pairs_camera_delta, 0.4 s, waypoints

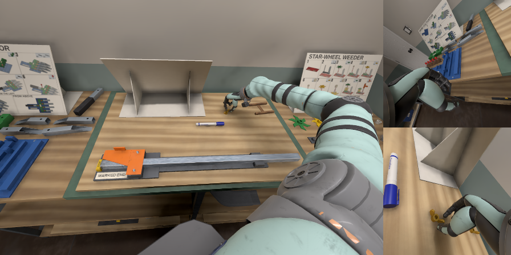R 190 -96 782, -5 66 75, -69 -57 46, 7, tips 13 25 104, 13 54 105, 5 36 62. L -501 208 317, -5 66 75, 69 57 -45, 32, tips 13 -17 105, 18 -61 106, 3 -62 106. Base. Head -33 44. Camera 549, 6 -66 -75

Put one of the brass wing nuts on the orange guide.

R: position x=+0 y=+5 z=+5 rotation rx=+0.0 ry=+0.0 rz=-0.2 grip=+1 thumb thumb_x=+0 thumb_y=+0 thumb_z=+0 index index_x=+0 index_y=+0 index_z=+0 middle middle_x=-1 middle_y=+0 middle_z=+0 | L: position x=+0 y=+0 z=+0 grip=+1 thumb thumb_x=+0 thumb_y=+0 thumb_z=+0 index index_x=+0 index_y=+1 index_z=+0 middle middle_x=+0 middle_y=+1 middle_z=+0 | head pan=+0.1 tilt=+0.0
